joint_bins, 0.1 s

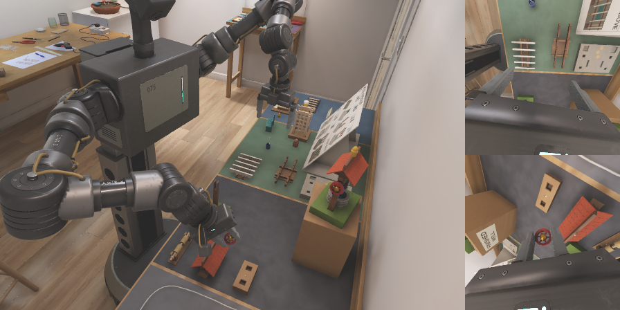R joints 100 51 -106 117 -48 -4 17, 536 -210 129, 30 45 -84, -58 -62 -53, 32. L joints 138 33 -124 128 -62 28 -90, 420 240 253, 0 0 -100, 100 0 0, 110. Torso joints 740. Base. Camera 809 -685 823, -41 69 -60, 83 55 6

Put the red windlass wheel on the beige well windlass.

128 138 129 130 127 139 134 52 128 128 128 128 128 128 128 255 128 128 128 128
